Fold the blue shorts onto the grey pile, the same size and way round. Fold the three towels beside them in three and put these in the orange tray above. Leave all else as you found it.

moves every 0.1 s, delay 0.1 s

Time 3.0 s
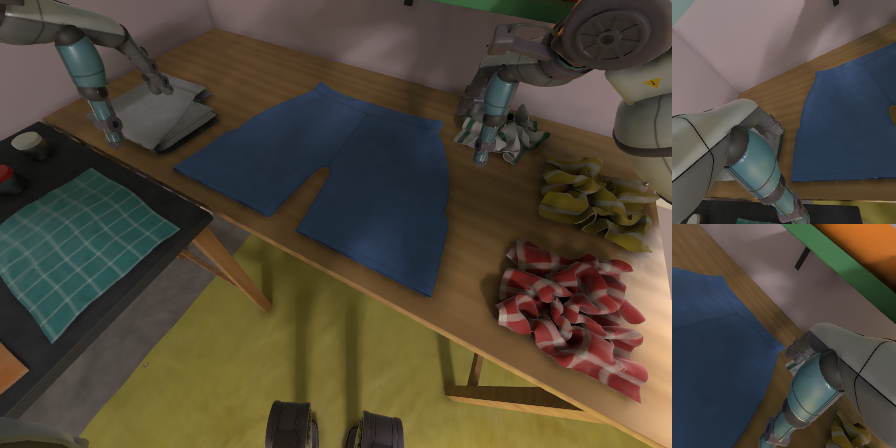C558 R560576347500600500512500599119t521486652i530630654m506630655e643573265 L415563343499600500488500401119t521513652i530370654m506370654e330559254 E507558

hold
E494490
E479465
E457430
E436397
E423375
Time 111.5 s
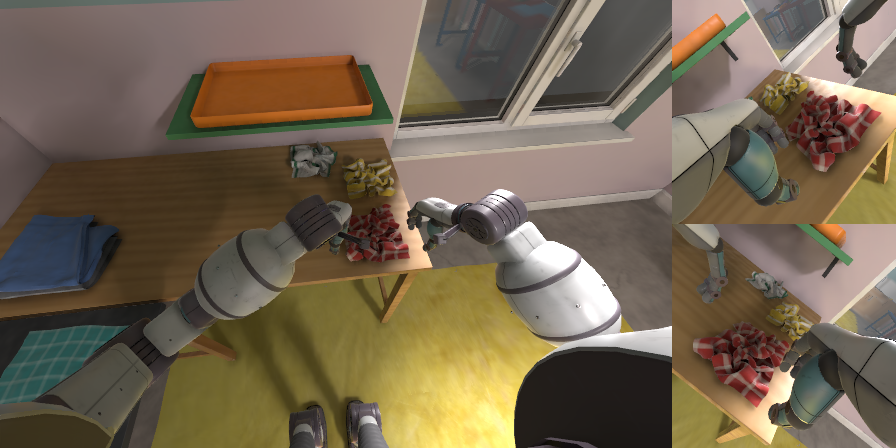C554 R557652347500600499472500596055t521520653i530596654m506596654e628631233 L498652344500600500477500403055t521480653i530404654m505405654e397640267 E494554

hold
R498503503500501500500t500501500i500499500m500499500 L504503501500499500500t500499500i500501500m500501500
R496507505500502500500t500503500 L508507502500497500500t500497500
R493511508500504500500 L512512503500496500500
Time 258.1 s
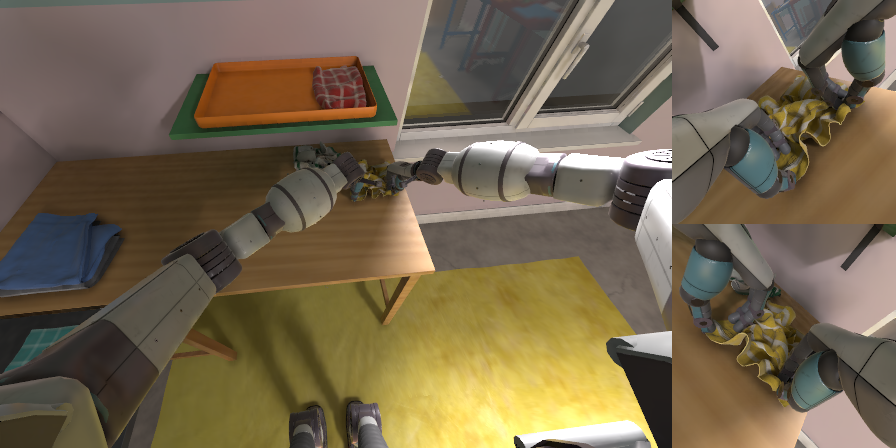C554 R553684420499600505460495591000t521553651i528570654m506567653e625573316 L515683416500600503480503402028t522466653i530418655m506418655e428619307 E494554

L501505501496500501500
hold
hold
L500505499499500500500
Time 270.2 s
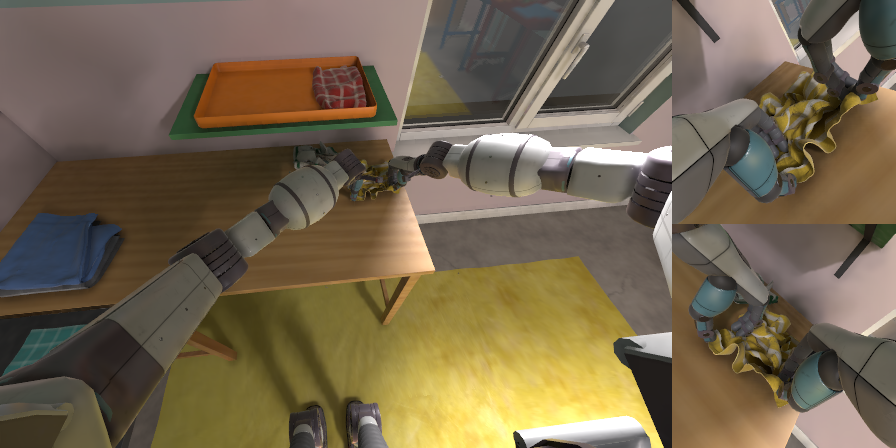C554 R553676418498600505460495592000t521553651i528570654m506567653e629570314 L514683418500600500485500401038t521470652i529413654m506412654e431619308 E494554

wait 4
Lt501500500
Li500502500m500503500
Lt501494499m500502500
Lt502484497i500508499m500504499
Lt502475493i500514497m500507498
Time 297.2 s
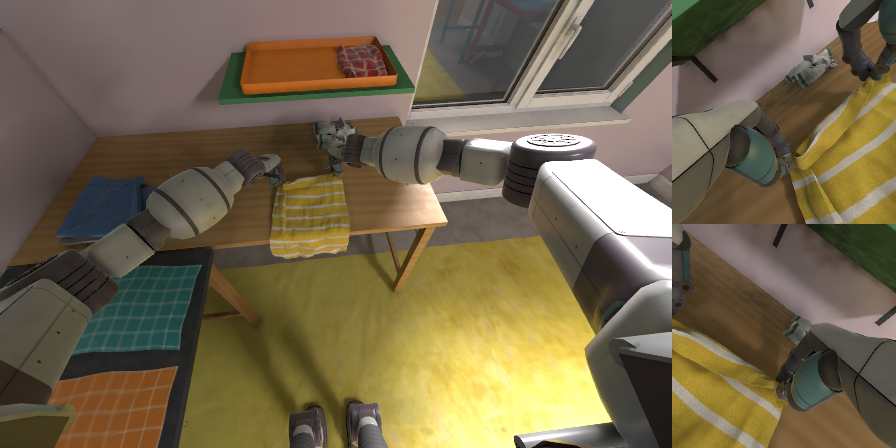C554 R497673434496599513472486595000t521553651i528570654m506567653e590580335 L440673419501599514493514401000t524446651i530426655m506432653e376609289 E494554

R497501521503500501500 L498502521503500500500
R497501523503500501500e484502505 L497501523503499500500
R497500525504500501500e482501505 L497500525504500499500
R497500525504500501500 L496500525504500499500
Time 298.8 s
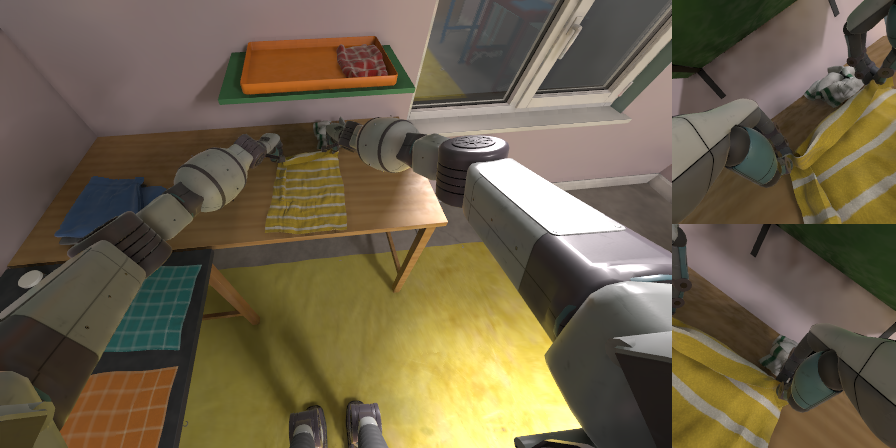C554 R493674470492595529473470591000t521553651i528570654m506567653e559585340 L436674455502595530494531405000t524446651i530426655m506432653e397605307 E494554

R500499501
hold
hold
hold
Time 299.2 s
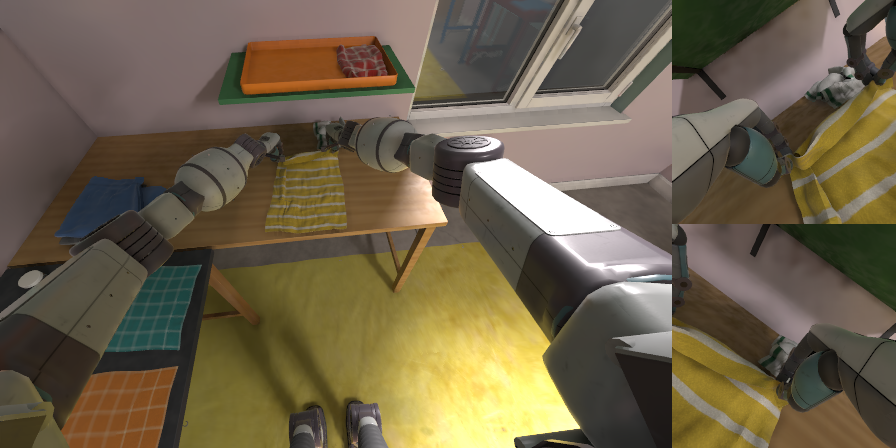C554 R493674470492595530473469591000t521553651i528570654m506567653e558585340 L435674456502595531494531405000t524446651i530426655m506432653e397605308 E494554

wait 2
R501496498e505495501 L500497499
R501492496 L500495497
R501486494 L500491495
R500485491500500501500 L501490493
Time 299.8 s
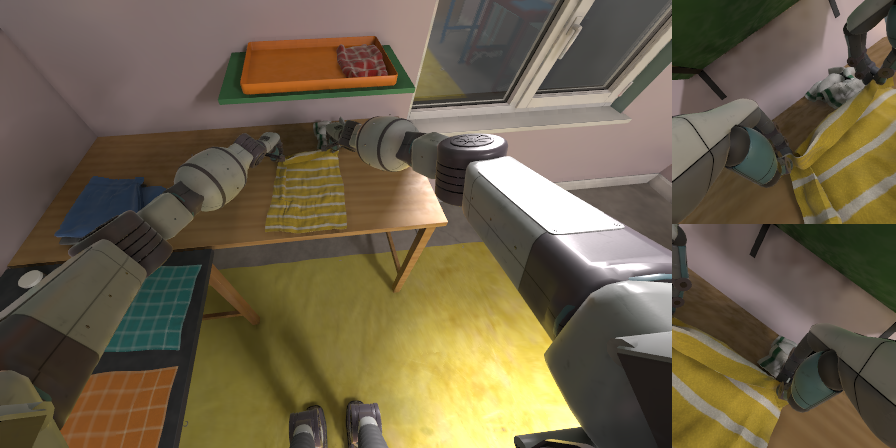C554 R494672470492595530473469591000t521553651i528570654m506567653e560584340 L436673455502595531494531405000t524446651i530426655m506432653e396605307 E494554

R501483489 L500488492
R501481487 L500487491
R501483485 L500489490
R501486484 L500491489
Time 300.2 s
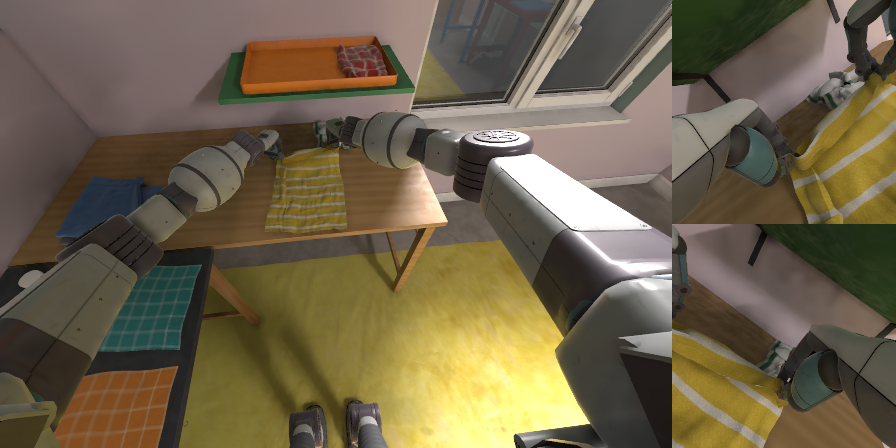C554 R494667467492595530474469591000t521553651i528570654m506567653e569582340 L436669453502595531494531405000t524446651i530426655m506432653e392605305 E494554

R500488483499500500500 L501492489499500500500
R501489482498500500500e521491498 L500493488
R501491480498500500500e520491498 L500494487498500500500
R501492478498500500500 L500495486
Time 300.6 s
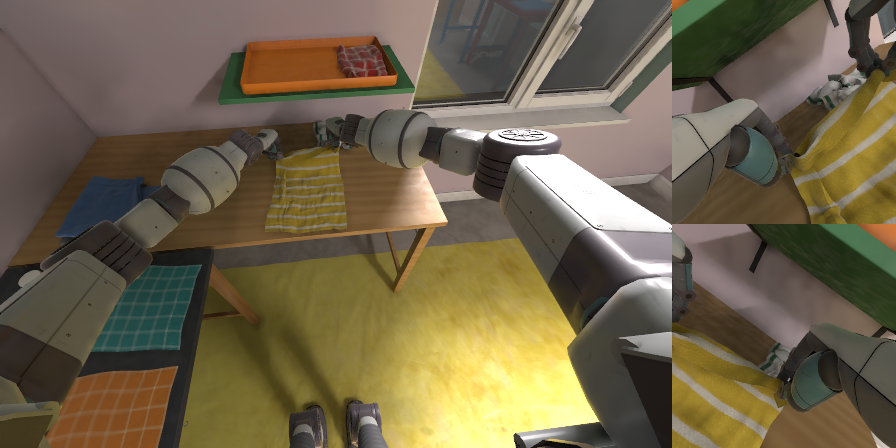C554 R494660459491595530474469591000t521553651i528570654m506567653e578580338 L436665448502595531494531405000t524446651i530426655m506432653e388606302 E494554

R501494477498500500500 L500495487498500500500
R501495477498500500500 L499497486498500500500
R501499478497500499500 L500499486498500500500
R501501478497500499500 L500501486497500500500
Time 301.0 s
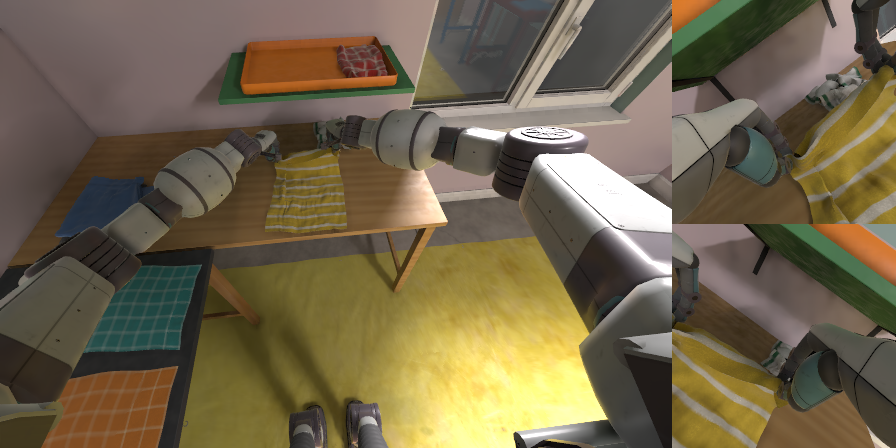C554 R494658450492596528474471592000t521553651i528570654m506567653e586578336 L436663442502596528494528404000t524446651i530426655m506432653e383606298 E494554

R501504478497500499500e512497497 L500504487497500500500e492498495
R501507478497500499500e511498496 L500504488497500500500
R502509479497500499500e509500496 L501507487497500500500
R501511479497500499500e509503495 L500508487497500500500
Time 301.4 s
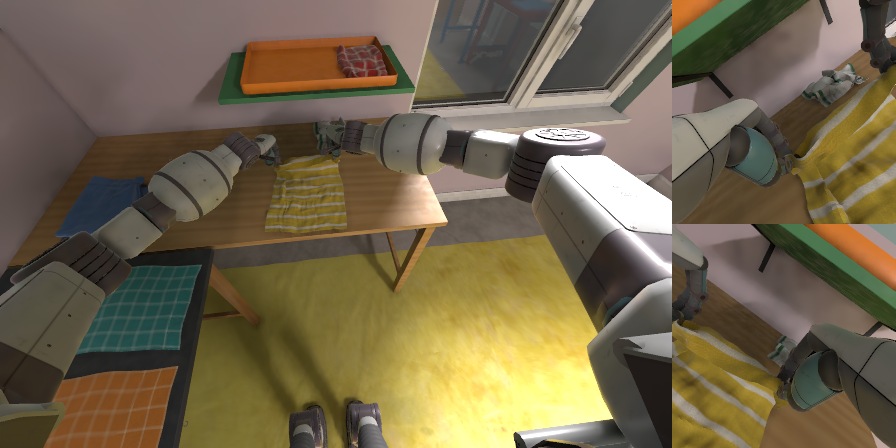C554 R495659441493597524474475593000t521553651i528570654m506567653e591578335 L436664436501597525494525403000t524446651i530426655m506432653e380606296 E494554

R501512480497500500500e507504496 L500509487497500500500
R501512481497500499500 L500509488497500500500
R501513483497500499500 L501509489497500500500
R500513484497500499500 L500510488497500500500
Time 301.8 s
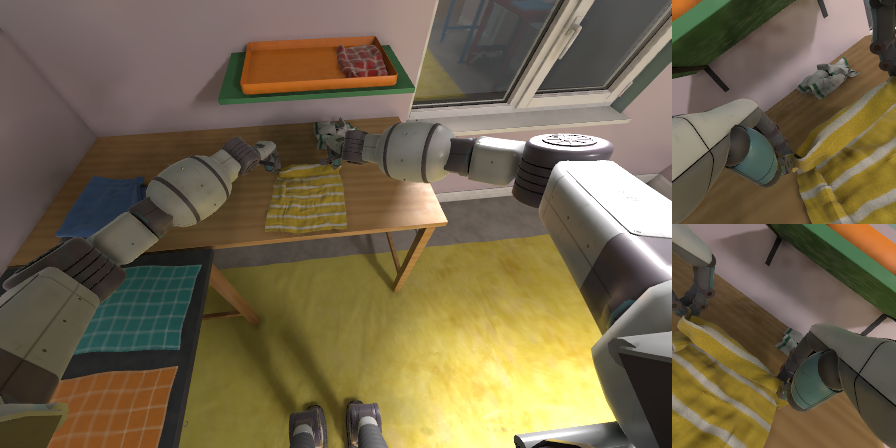C554 R495664433494598521474479594000t521553651i528570654m506567653e595579333 L436668431502598521494521402000t524446651i530426655m506432653e378607293 E494554

R500517485496500499500 L500511488497500500500
R500517486497499499500 L500511489497500500500
R500516488497499499500 L500510491497500500500
R500516489497500500500 L500510492497500500500
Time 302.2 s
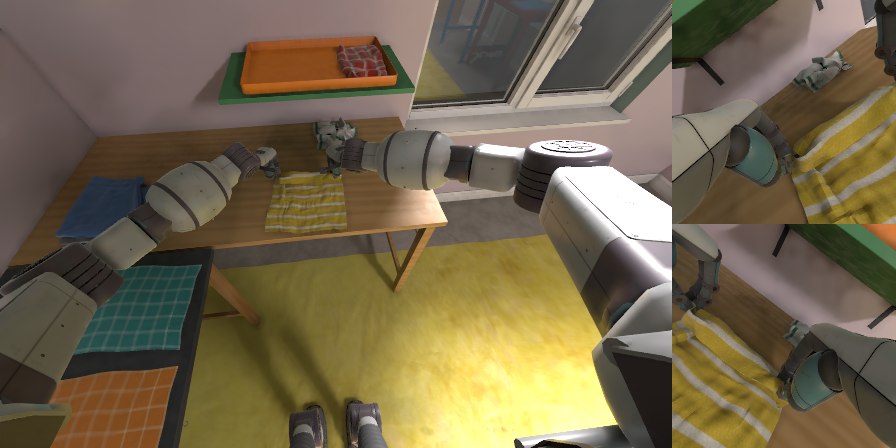C554 R495670427495599516473483595000t521553651i528570654m506567653e595582332 L436672427501598517494517402000t524446651i530426655m506432653e377608292 E494554

R499512493 L500508494
R499510494499500500500e498501500 L500506496498500501500
R500505497499500499500e498499501 L500504497
Re499498501
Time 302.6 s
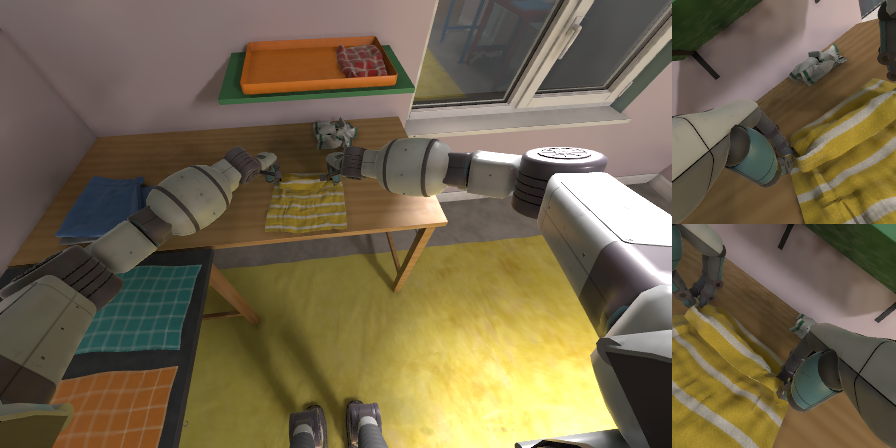C554 R495674423495599514473485595000t521553651i528570654m506567653e595584331 L436675424501599515494515401000t524446651i530426655m506432653e377609291 E494554

hold
L500501500
hold
R500500500
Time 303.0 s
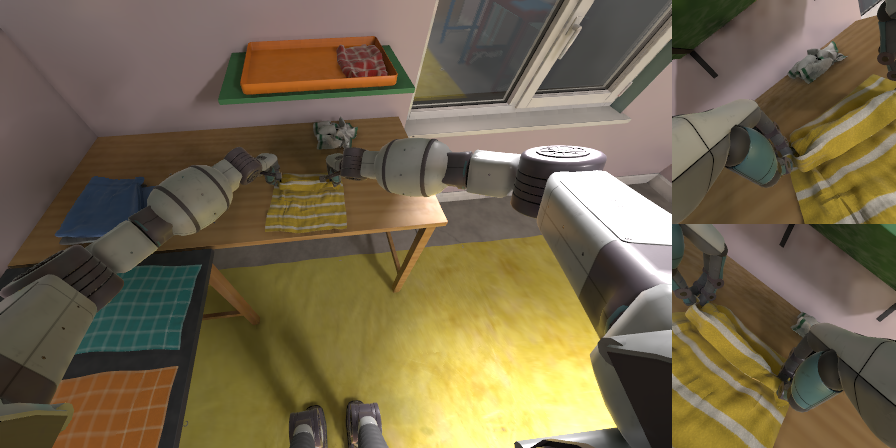C554 R495676423496599513473486595000t521553651i528570654m506567653e595584331 L436676423501599514494514401000t524446651i530426655m506432653e377609291 E494554

hold
hold
R500501500 L500501500
R500502500499500500500 L499502499499500500500
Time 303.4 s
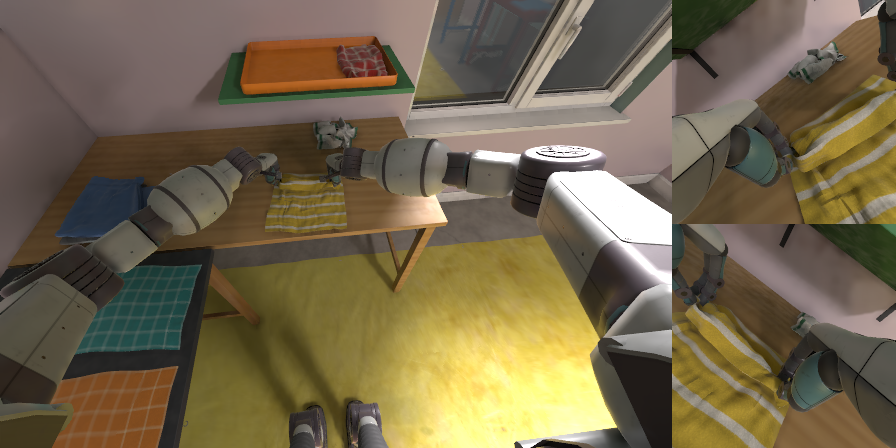C554 R495675423496599513473486595000t521553651i528570654m506567653e595584331 L436675424501599514494514401000t524446651i530426655m506432653e377609291 E494554

R500504499 L499503499
R500505499498500499500 L499503499498501500500
R500506499497500499500 L500505498497501500500
R500507499496500499500 L500505498496500500500
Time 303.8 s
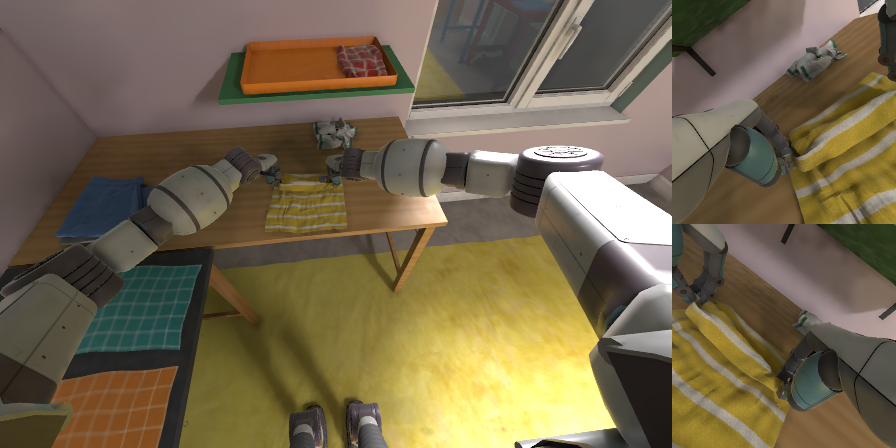C554 R495677422497599511473489595000t521553651i528570654m506567653e594584331 L436677423501599511493512401000t524446651i530426655m506432653e377609291 E494554

R500507498497500499500 L500505498496500500500
R500506498497500499500 L499504499497500500500
R500504499 L499504499498500500500
R499503500498500500500 L500503499498500500500
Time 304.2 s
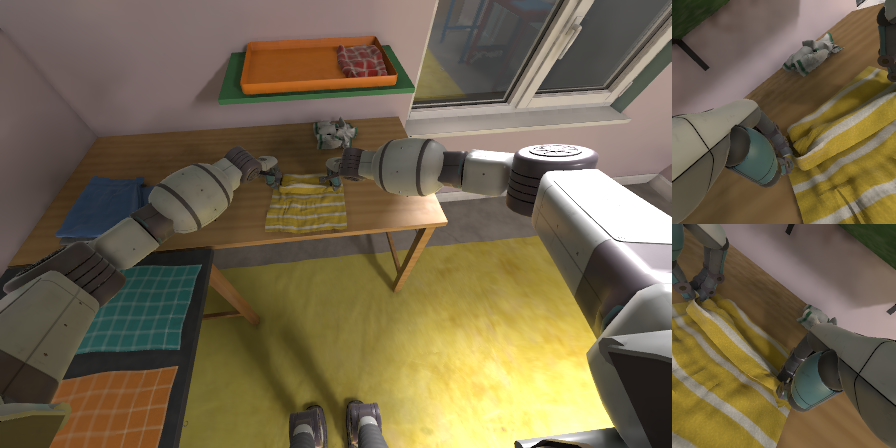C554 R496680421498600506473493596000t521553651i528570654m506567653e592584332 L435679422501600507493507400000t524446651i530426655m506432653e378608292 E494554

R499503499
hold
hold
hold
hold
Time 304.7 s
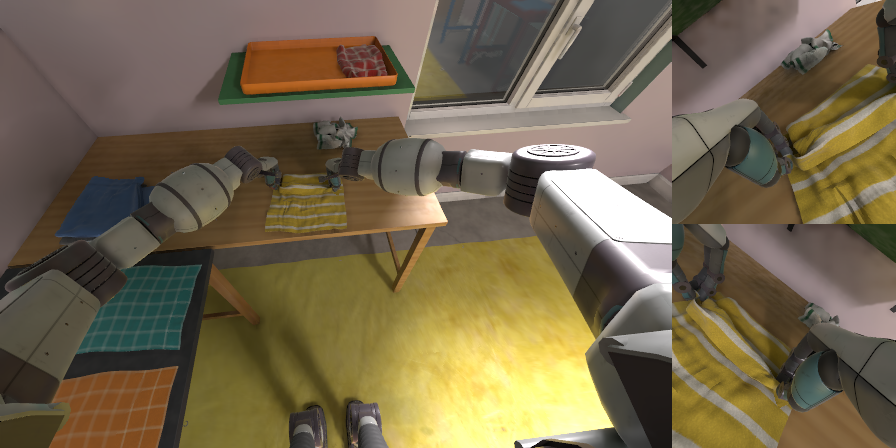C554 R495681421498600505473494596000t521553651i528570654m506567653e592584332 L435679422501600505493505400000t524446651i530426655m506432653e378608293 E494554

hold
R500499500
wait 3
R500500499499500499500 L500500498
R501500498t503518493i501485494m500495497 L500500497499500500500t500483493i499518493m500504498
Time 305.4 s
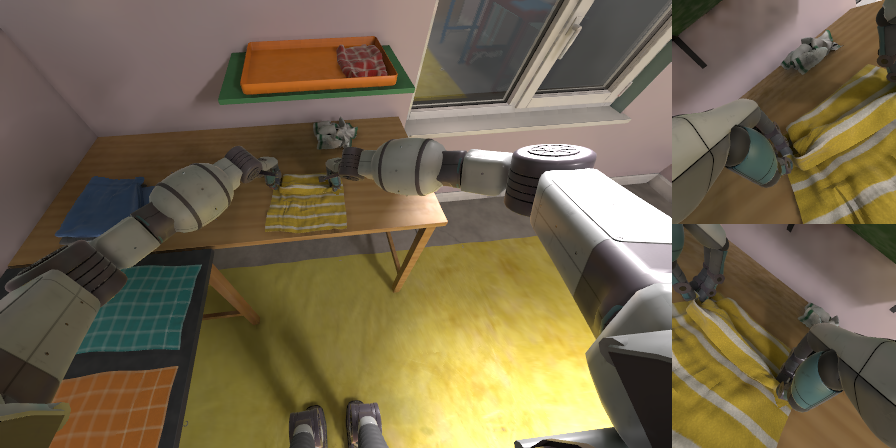C554 R495680421498600505473494596000t521553651i528570654m506567653e592584332 L435679422501600505493505400000t524446651i530426655m506432653e378608293 E494554

R501499497t501503499i501495498m500502500 L499500496t498499499i499508497m500498500
R501499497499500500500t500493502i501500500m500504501 L499499497499500500500t497508502i499503499m500496501
R500499498498499500500t499487502i500505500m500508501 L500500496499500500500t497514502i500498499m500492501
R501500498498499499500t500490502i500503501m500504501 L500499497498500500500t498511502i500499500m500496501
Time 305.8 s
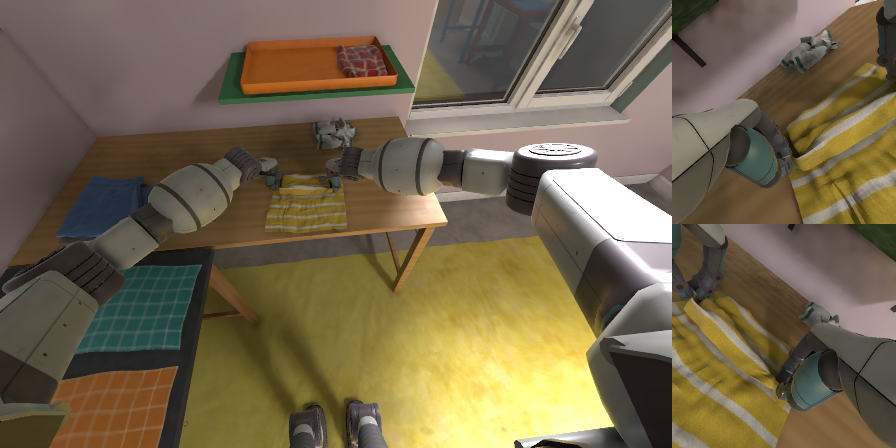C554 R496680420499600504473496596000t521551652i530570654m506569654e592583332 L435679420500600504493504400000t523449651i530427654m506430653e378608292 E494554

R501500498t500492501i500505501m500504501e499495503 L500500497t499509501i500495501m500495501
R500500497499500499500t500498500i500502500 L499500497t500503500i500498500m500498500
R500499498t500496500i500504500m500505500 L500500496499500500500t500504500i500495500m500495500
R501499497498500500500t501500500i500501500m500501500 L499499496498500500500t500501500i500499500m500499500
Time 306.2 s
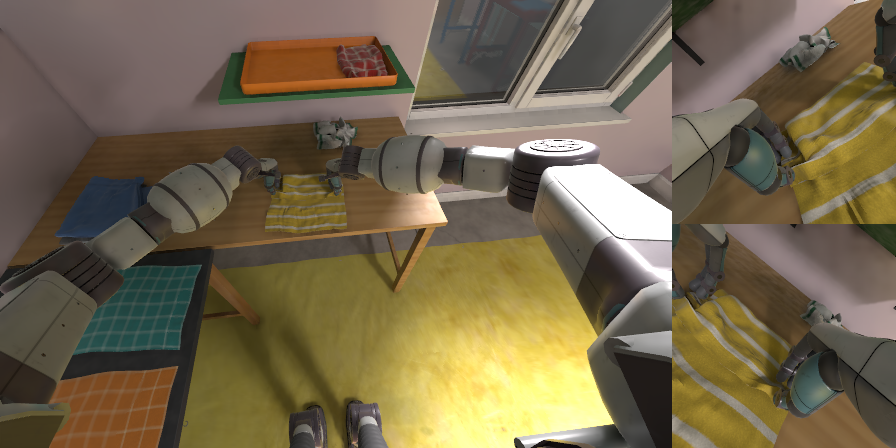C554 R496680419499600502472498596013t521541653i530575655m506574655e592582333 L435679419501600503493503400016t521460653i530424655m506424655e377608292 E494554

Rt500497500i500503500m500503500 L500499497t500504500i500496500m500497500e497495502
R501499498498500499500t500494500i500506500m500506500 L500500497t500506500i500494500m500494500
R500501498499500499500 L500501498499500500500t501509500i500491500m500491500
Rt500496500i500504500 Li500493500m500493500
